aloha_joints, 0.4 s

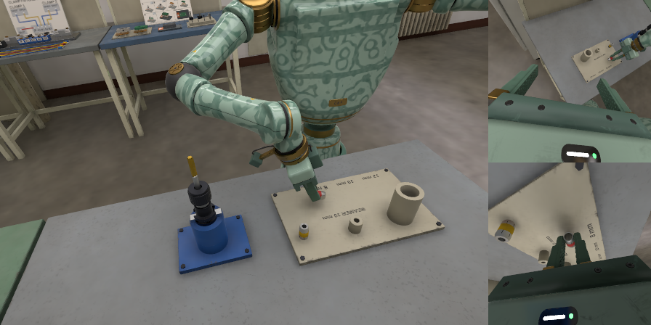R joints 68 46 -70 96 -121 86 114, 501 -180 898, 3 38 -93, -100 8 0, 18. L joints 80 59 -30 129 127 -115 -110, 437 225 1223, 56 -38 -73, -55 -84 2, 110. Torso joints 329. Base. Camera 943 -342 1363, -78 2 -62, 9 99 -9
[1.401, 1.035, -0.518, 2.258, 2.225, -2.014, -1.924, 1.00, 1.187, 0.810, -1.228, 1.680, -2.104, 1.508, 1.988, 0.17, 0.329, 0.000, 0.000, 0.000]

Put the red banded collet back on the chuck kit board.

[1.400, 1.035, -0.518, 2.258, 2.225, -2.013, -1.925, 1.00, 1.376, 0.693, -1.426, 1.629, -2.314, 1.749, 2.030, 0.00, 0.329, 0.000, 0.000, 0.000]
